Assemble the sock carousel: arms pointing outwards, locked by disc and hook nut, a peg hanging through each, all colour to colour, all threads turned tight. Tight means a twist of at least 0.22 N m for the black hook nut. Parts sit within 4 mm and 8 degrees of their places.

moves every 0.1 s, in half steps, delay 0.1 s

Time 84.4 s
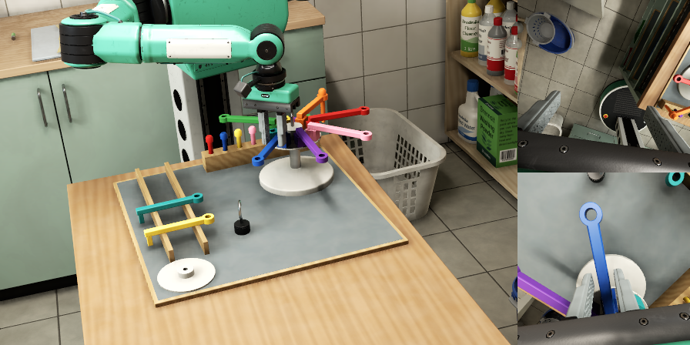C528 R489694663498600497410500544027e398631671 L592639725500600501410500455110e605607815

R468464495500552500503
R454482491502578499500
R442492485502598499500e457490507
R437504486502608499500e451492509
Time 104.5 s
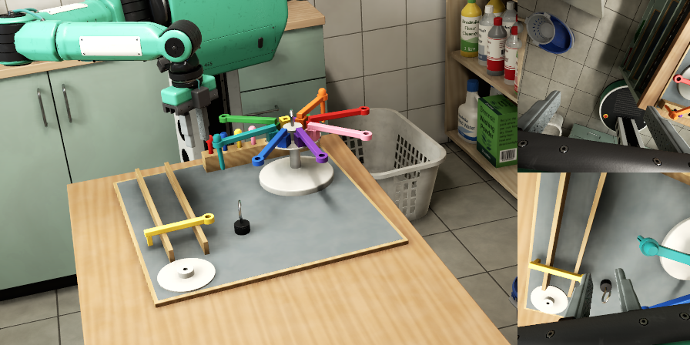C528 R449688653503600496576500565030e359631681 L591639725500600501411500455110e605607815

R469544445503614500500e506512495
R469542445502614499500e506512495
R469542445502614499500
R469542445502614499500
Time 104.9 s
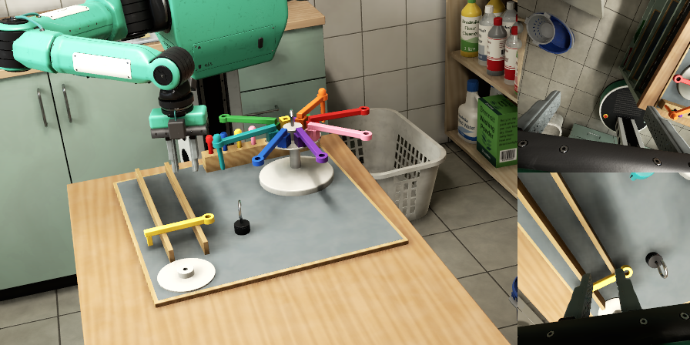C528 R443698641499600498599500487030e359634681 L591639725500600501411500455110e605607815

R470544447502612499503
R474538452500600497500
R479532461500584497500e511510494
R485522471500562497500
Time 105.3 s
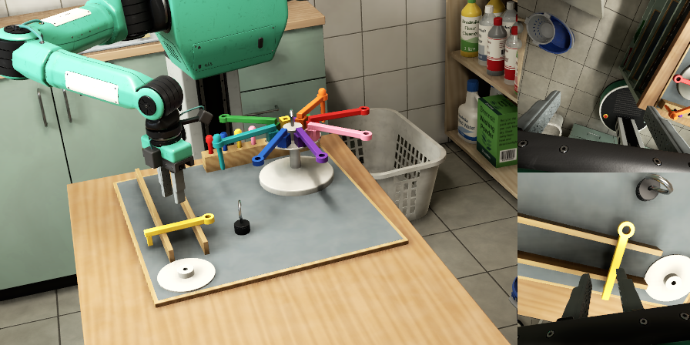C528 R437707630499600500560501420033e360638680 L591639725500600501410500455110e605607815

R492512483499540498500
R495504494499520498500
hold
hold
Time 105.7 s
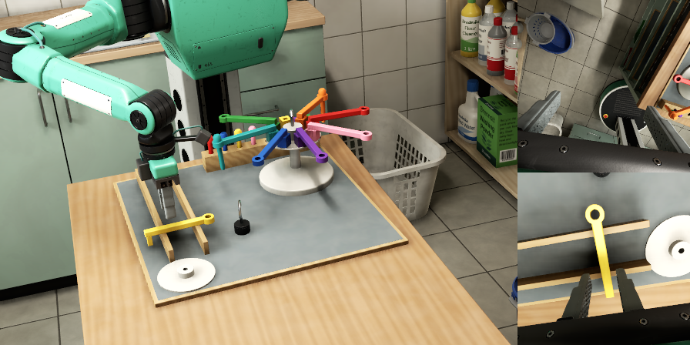C528 R435710625500600500531500405033e360639679 L591639725500600501410500455110e605607815

hold
R501518502498498501497
R501536502500498503496
R500542500
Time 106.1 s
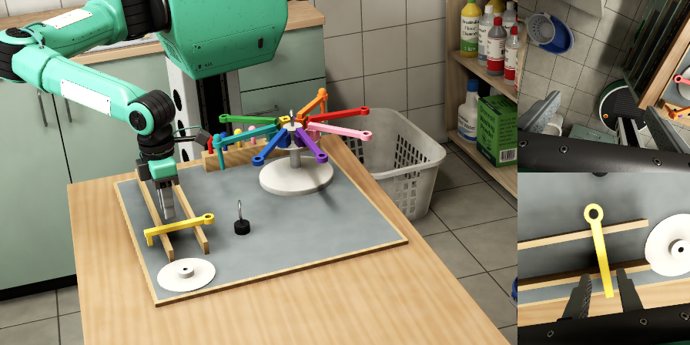C528 R435712625500600500531500405030e361639679 L591639725500600501411500455110e605607815

R500538500
R500528503
R500518503499500498495
hold
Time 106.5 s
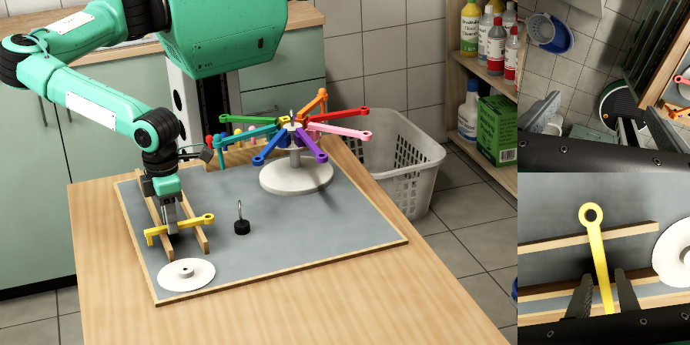C528 R435720625499600500531501405029e362642678 L591639725500600501410500455110e605607815

R498500501500500500476
hold
hold
hold
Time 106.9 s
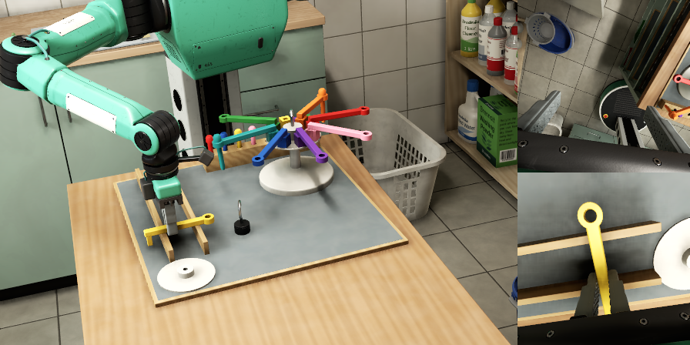C528 R435721625500600500531500405013e362643678 L591639725500600501411500455110e605607815

R500494503
R502470506500498500500
R506440511500494500500
R518414529500486500500e498464504
R533402551500474500500e501458504
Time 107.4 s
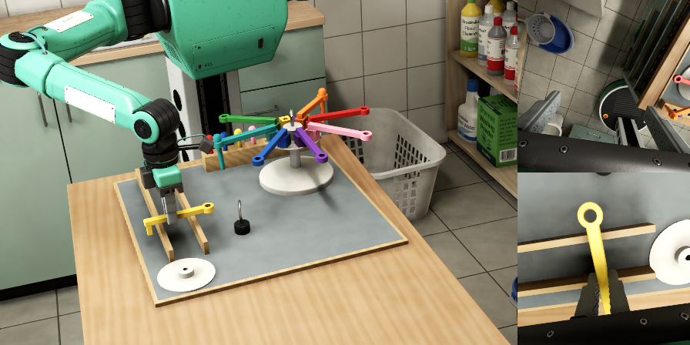C528 R436713626500600500534500406013e361641679 L591639725500600501410500455110e605607815

R545402569500464500500
R551412580500458500500
R556422583501454502500
R559430589501452502500
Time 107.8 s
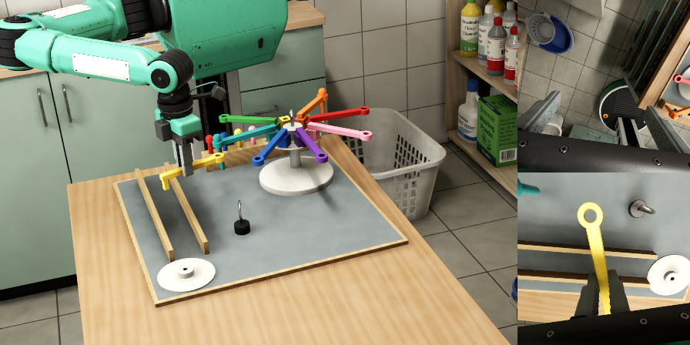C528 R446694641500600499558499419013e361633680 L591639725500600501411500455110e605607815

R564446595501450502500
R569462601500446500500e542472489
R571480604502442499500
R571490607502442499500
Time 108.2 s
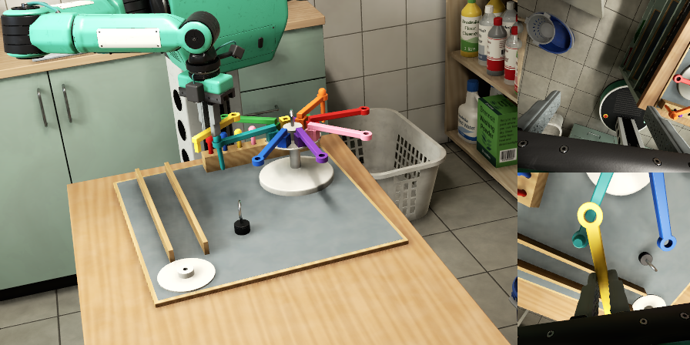C528 R460684660499600499584500446013e367627678 L591639725500600501410500455110e605607815

R571496607502442499500
R571494607500442500500
R571496607500442500500e581484486
R571496607501442502500
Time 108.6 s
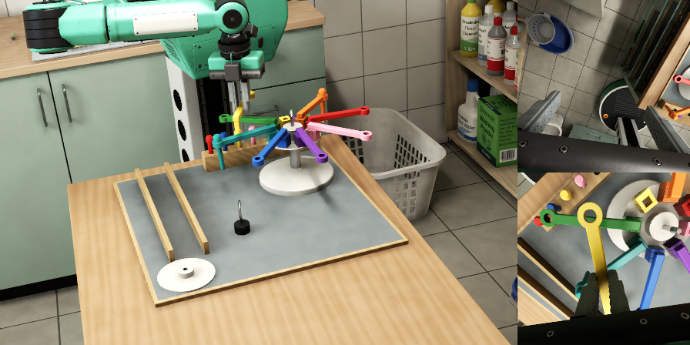C528 R475683682500600499599500486013e380624675 L591639725500600501411500455110e605607815

R566494601502446499500
R558498592502450499500
R545512572502460499500
R532526549500474500500
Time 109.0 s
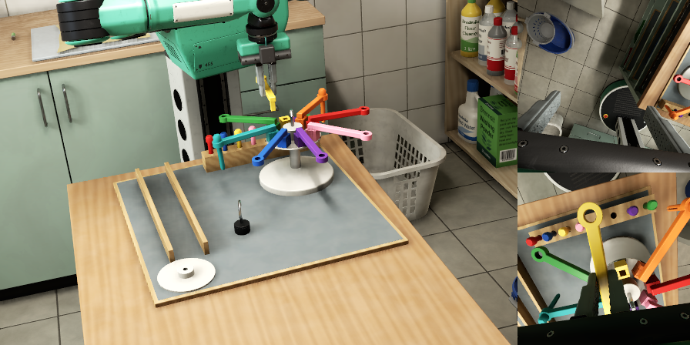C528 R488682703500600500597501525013e399621673 L592639725500600501411500455110e605607815

R516532526500486500500
R503530510
R497518503
R496506501
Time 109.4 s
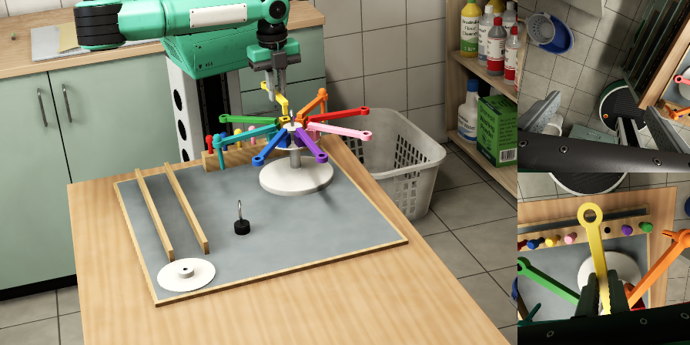C528 R492689707499600500594501534013e407624673 L592639725500600501411500455110e605607815

hold
hold
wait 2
R496498498
hold
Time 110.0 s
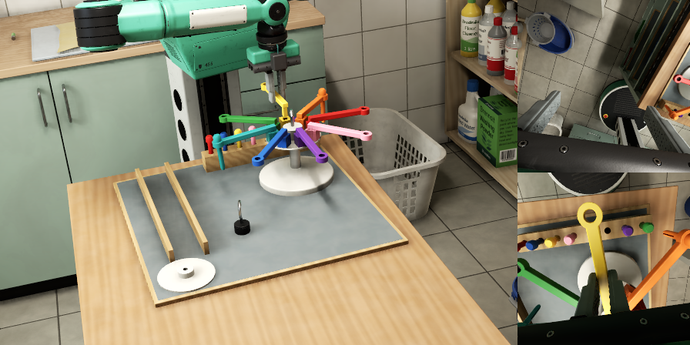C528 R491689707499600500594501533013e407624672 L592639725500600501411500455110e605607815

hold
hold
R497500500
R497504500
R497506500502500499500
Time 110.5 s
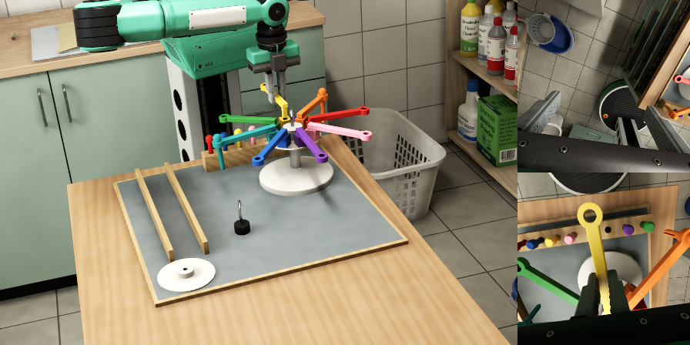C528 R491689707499600500594501533013e406624672 L592639725500600501411500455110e605607815

R497508500
R497510500
R498512501
R497512503
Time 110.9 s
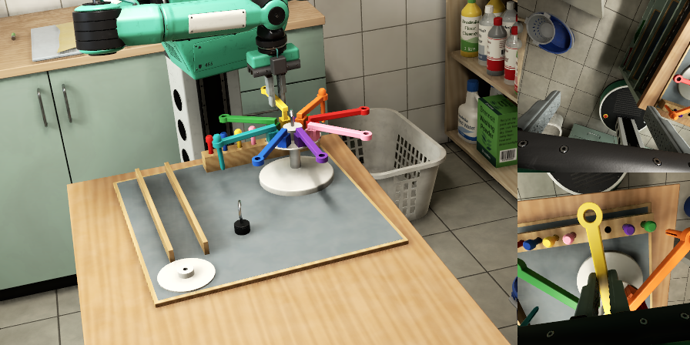C528 R491691706500600500594500533013e406626672 L592639725500600501411500455110e605607815

R497512503
R498510501
R498510501
R497510500
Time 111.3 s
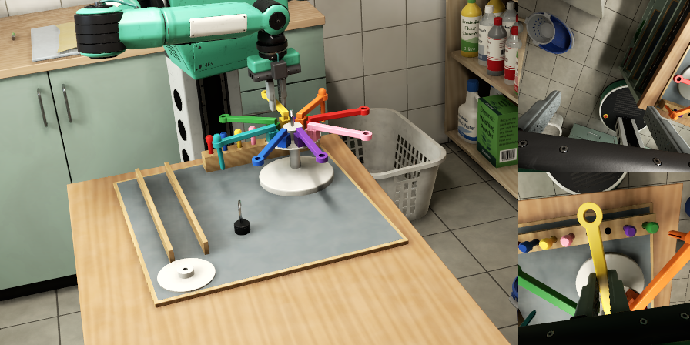C528 R492694707500600500594500533013e406627672 L592639725500600501410500455110e605607815

R496510501
R497506503
R497502503
hold
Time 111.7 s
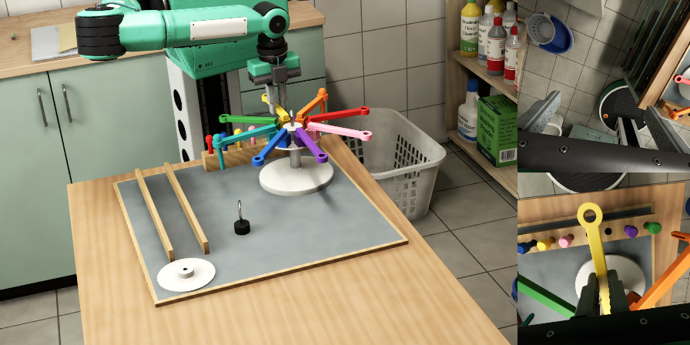C528 R491696707500600500594500533013e407628671 L592639725500600501410500455110e605607815

hold
R498502501500500500514
hold
hold
hold
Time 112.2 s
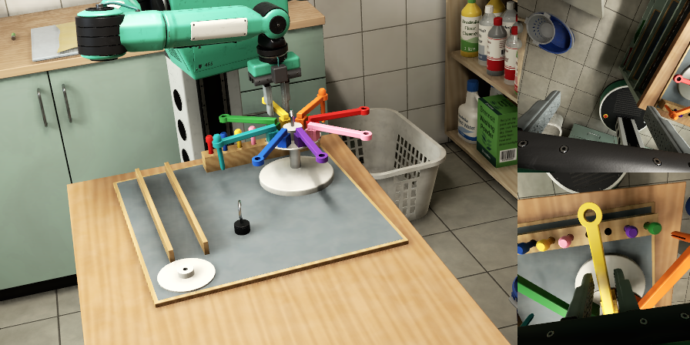C528 R491696707500600500594500533027e407629671 L592639725500600501411500455110e605607815

R494484499e497488503
R495458497500498500500
R489446483500494500503
R481456461500488500500
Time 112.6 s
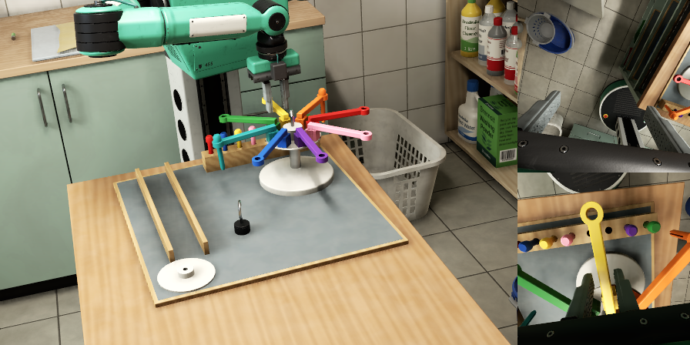C528 R491693706500600500594500534027e406626672 L592639725500600501410500455110e605607815

R468474431500482500504
R458488403500476500500
R450496386500472500505
R446498382500470500500
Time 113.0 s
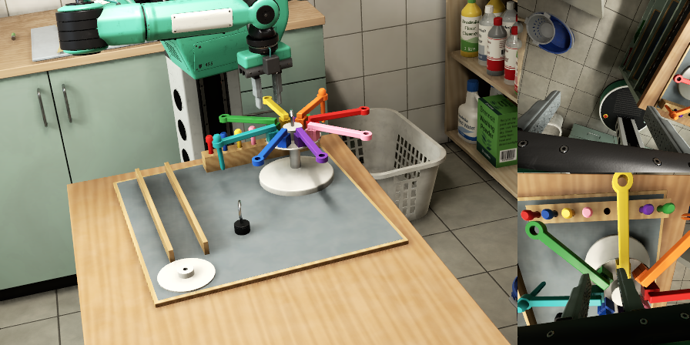C528 R486687693500600500589500545034e396626672 L592639725500600501410500455110e605607815

R447500383498468501505e443514505
R448502385498468501500
R450510384497468500504
R451526385499470498500
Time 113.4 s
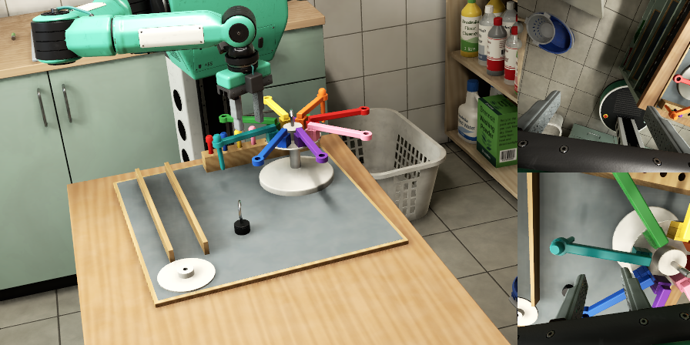C528 R475687668500600501577500564044e383629673 L591639725500600501411500455110e605607815

R451536388498470501500
R451542391498470501500
R453544391497470500500
R453544391497470500500
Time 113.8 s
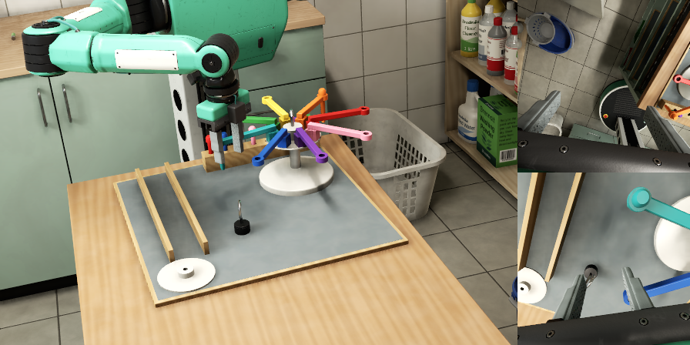C528 R465694644499600501561500579048e377636673 L591639725500600501411500455110e605607815

R453544391498472501500
R455544393500472500500e525520493
R456548394499470498500
R457550396497470500500
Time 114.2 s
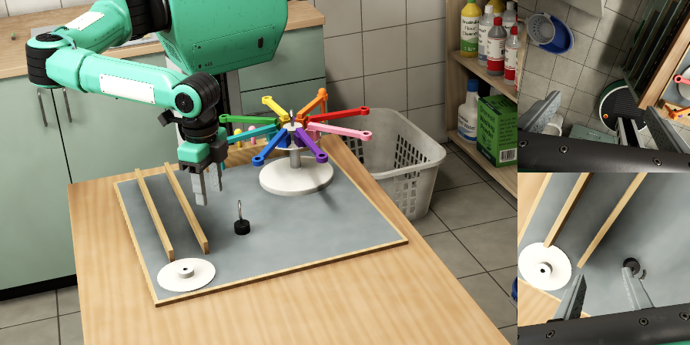C528 R455704620500600501543499590048e379641672 L591639725500600501411500455110e605607815

R459552402497474500500
R465548415497478500500
R474540436497482500500
R486532463497488500500
